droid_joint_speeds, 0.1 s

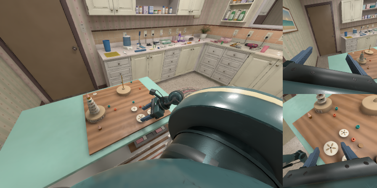R joints -26 27 33 135 -111 81 -37, 332 -302 925, 55 46 -70, 65 -76 1, 70. L joints -3 58 69 136 -84 72 -14, 338 367 1315, 93 -35 -7, -35 -86 -38, 110. Torso joints 424. Base. Head -43 40. Camera 91 -58 1362, 56 -52 -64, -68 -73 0

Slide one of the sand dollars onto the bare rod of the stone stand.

[0.04, -0.06, -0.24, -0.10, -0.20, -0.14, -0.06, 0.39, 0.00, 0.00, 0.00, 0.00, 0.00, 0.00, 0.00, 0.00, 0.000, 0.000, 0.000, 0.00, 0.00, 0.00]
